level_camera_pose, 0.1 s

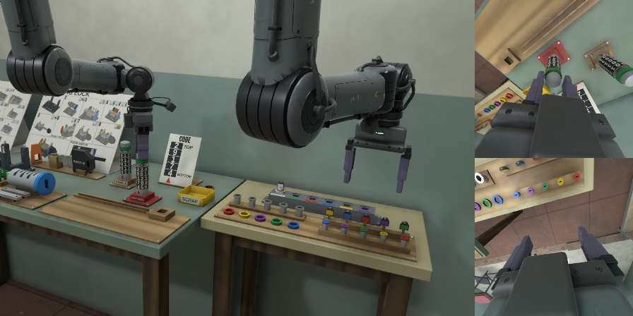R 300 250 755, 0 100 0, 90 0 -43, 94. L -259 298 1048, 0 100 0, -38 0 93, 38. Base. Camera 1244, 1 27 96, 100 -5 0
R575563439500600500590500457094 L435575512500600500462500593038 B500500500

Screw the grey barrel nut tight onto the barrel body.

L435575512500600500430500571038
